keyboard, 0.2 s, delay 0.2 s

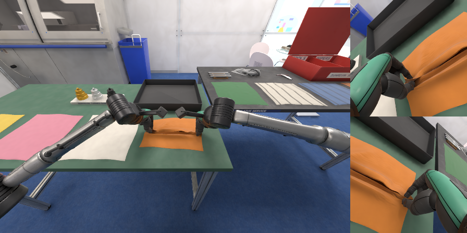R 97 378 331, -6 100 1, 7 -1 100, 0, tips 16 38 124, 17 53 124, 6 45 63, -10 43 56, -22 41 51. L -108 379 344, 5 100 0, -7 0 -100, 0, tips 16 -39 123, 17 -55 124, 6 -45 63, -10 -43 56, -22 -42 51. Base. Head 0 28. Camera 394, 0 66 75, 100 0 0

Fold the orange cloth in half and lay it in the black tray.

R> r13 L> r14 index 0 1 -1
